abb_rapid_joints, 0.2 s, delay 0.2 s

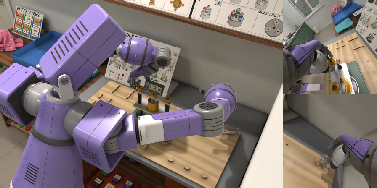R joints 120 54 -121 72 88 -34 24, 626 -380 146, 0 0 -100, 100 0 0, 52, tips 15 14 124, 24 80 125, 6 80 125, -10 40 66. L joints 122 -10 -108 57 102 -116 167, 488 -29 234, 0 -1 -100, 25 -97 1, 31, tips 15 -23 124, 24 -69 125, 6 -69 125, -10 -40 66. Torso joints 473. Base. Camera -414 -585 1100, 65 39 -65, 52 -85 1
T_ROB_R: MoveAbsJ [119.7,54.3,-121.2,72.1,87.7,-34.1,24.1], vmax, fine, tool0;
T_ROB_R: g_MoveTo 51.5;
T_ROB_R: Set_thumb [14.9,13.6,123.9];
T_ROB_R: Set_index [23.9,80.0,125.2];
T_ROB_R: Set_middle [6.1,80.2,125.0];
T_ROB_R: Set_ring [-9.9,40.5,66.1];
T_ROB_L: MoveAbsJ [121.6,-10.1,-107.8,56.8,102.3,-115.8,166.8], vmax, fine, tool0;
T_ROB_L: g_MoveTo 30.9;
T_ROB_L: Set_thumb [14.7,-23.4,124.0];
T_ROB_L: Set_index [23.7,-69.3,125.2];
T_ROB_L: Set_middle [5.8,-69.2,125.0];
T_ROB_L: Set_ring [-9.7,-40.0,66.0];
Set_torso [473.2];
Set_base [0.0,0.0,0.0];

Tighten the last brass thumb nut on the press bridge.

T_ROB_R: g_MoveTo 51.8;
T_ROB_R: Set_thumb [14.9,13.4,123.9];
T_ROB_R: Set_index [23.9,80.2,125.2];
T_ROB_R: Set_middle [6.1,80.8,124.9];
T_ROB_R: Set_ring [-9.9,40.5,66.2];
T_ROB_L: MoveAbsJ [121.5,-10.1,-107.8,56.6,102.1,-115.8,166.8], vmax, fine, tool0;
T_ROB_L: g_MoveTo 23.1;
T_ROB_L: Set_thumb [14.7,-27.4,124.0];
T_ROB_L: Set_index [23.7,-65.3,125.2];
T_ROB_L: Set_middle [5.8,-65.2,125.0];
T_ROB_L: Set_ring [-9.7,-40.0,66.2];
Set_base [0.0,0.1,0.0];
